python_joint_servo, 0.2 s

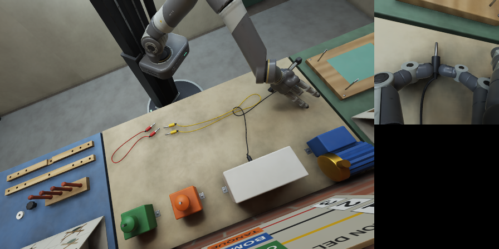R joints -17 40 -28 94 67 57 -45, 778 106 17, 48 52 -71, 82 -56 14, 8, tips 0 -18 158, 30 102 174, 0 13 160, -30 110 169. Torso joints 614. Base. Camera 686 -518 761, -33 26 -91, 85 50 -16
arm.servo_j([-0.297, 0.706, -0.495, 1.644, 1.175, 1.000, -0.779])
arm.gripper.move(0.008)
arm.move_thumb(0.000, -0.018, 0.158)
arm.move_index(0.030, 0.102, 0.174)
arm.move_middle(0.000, 0.013, 0.160)
arm.move_ring(-0.030, 0.110, 0.169)
torso.move(0.614)
base.move(0.000, 0.000, 0.000)

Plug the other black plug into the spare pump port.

arm.servo_j([-0.312, 0.675, -0.522, 1.630, 1.122, 1.030, -0.718])
arm.gripper.move(0.000)
arm.move_thumb(0.000, -0.008, 0.152)
arm.move_index(0.030, 0.101, 0.173)
arm.move_middle(0.000, -0.003, 0.151)
arm.move_ring(-0.030, 0.103, 0.173)
